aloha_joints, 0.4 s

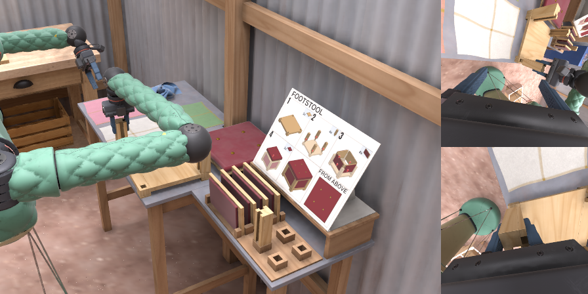R joints 89 11 -87 113 90 -92 14, 553 193 151, 0 1 -100, 100 -5 0, 40. L joints 83 94 -75 124 -54 70 -151, 550 437 251, 13 -64 -76, -1 -77 64, 110. Torso joints 593. Base. Camera 69 -1431 1103, 42 74 -53, 87 -49 1
[1.453, 1.642, -1.304, 2.170, -0.945, 1.215, -2.639, 1.00, 1.555, 0.194, -1.515, 1.965, 1.571, -1.614, 0.251, 0.36, 0.593, 0.000, 0.000, 0.000]

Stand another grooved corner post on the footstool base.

[1.458, 1.641, -1.299, 2.168, -0.942, 1.221, -2.634, 1.00, 1.563, 0.195, -1.530, 1.966, 1.572, -1.598, 0.251, 0.27, 0.589, 0.000, 0.000, 0.000]
